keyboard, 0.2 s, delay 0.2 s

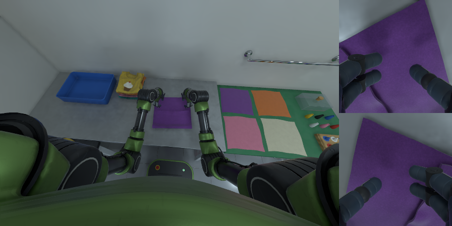R 115 731 476, -9 98 17, 43 19 -88, 32, tips 0 -25 145, 12 24 147, -12 24 147. L -67 730 479, 10 98 16, 52 -19 83, 32, tips 0 25 145, 12 -24 146, -12 -24 147. Base. Head 5 62. Camera 784, 0 88 47, 100 0 0

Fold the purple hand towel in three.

R> d8 f3 w13 k3 e2 l1 L> a8 f3 w14 k3 q2 j1
